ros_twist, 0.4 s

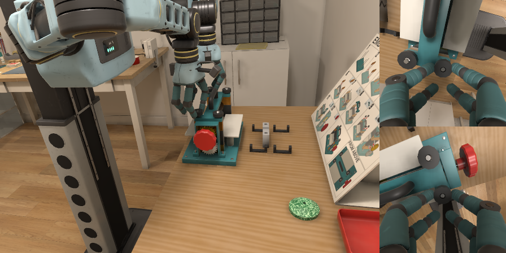R 349 -83 944, -1 0 -100, -31 -95 0, 23, tips 18 -19 131, 19 19 131, -19 12 129, -19 -12 129. L 363 98 945, 0 0 -100, -98 -22 0, 22, tips 19 19 131, 19 -19 131, -19 -15 130, -19 14 130. Base. Camera 546 -757 1257, -26 85 -46, 96 24 -10

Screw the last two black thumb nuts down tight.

right_twist: {linear: {x: 0.010, y: 0.013, z: 0.000}, angular: {x: 0.01, y: 0.01, z: -0.92}}
right_gripper: {position: 0.023}
right_thumb: {thumb_x: 0.000, thumb_y: -0.016, thumb_z: 0.003}
right_index: {index_x: 0.000, index_y: 0.022, index_z: 0.005}
right_middle: {middle_x: 0.000, middle_y: 0.006, middle_z: -0.001}
right_ring: {ring_x: 0.000, ring_y: -0.005, ring_z: -0.001}
left_twist: {linear: {x: 0.018, y: -0.001, z: 0.000}, angular: {x: 0.00, y: 0.01, z: -0.92}}
left_gripper: {position: 0.022}
left_thumb: {thumb_x: 0.001, thumb_y: 0.018, thumb_z: 0.004}
left_index: {index_x: 0.000, index_y: -0.019, index_z: 0.005}
left_middle: {middle_x: 0.000, middle_y: -0.010, middle_z: 0.003}
left_ring: {ring_x: 0.000, ring_y: 0.008, ring_z: 0.001}
cmd_vel: {linear: {x: 0.000, y: 0.000}, angular: {z: 0.000}}
